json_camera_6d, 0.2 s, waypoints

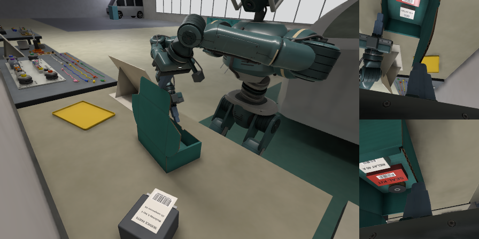R -13 2 893, 29 96 1, 82 -25 51, 0. L -56 -116 633, -41 48 78, -79 24 -56, 0. Base. Camera 554, 3 -86 -51
{"right": {"position": [-0.013, 0.002, 0.893], "rotation": [-0.488, 0.140, 0.862, 0.823, -0.255, 0.507], "gripper": 0.000}, "left": {"position": [-0.056, -0.116, 0.633], "rotation": [0.452, 0.847, -0.280, -0.791, 0.236, -0.565], "gripper": 0.000}, "base": [0.000, 0.000, 0.000]}

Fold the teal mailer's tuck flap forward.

{"right": {"position": [-0.013, 0.008, 0.897], "rotation": [-0.485, 0.124, 0.866, 0.826, -0.259, 0.500], "gripper": 0.000}, "left": {"position": [-0.019, -0.092, 0.678], "rotation": [0.461, 0.840, -0.287, -0.735, 0.180, -0.653], "gripper": 0.000}, "base": [0.000, 0.000, -0.001]}
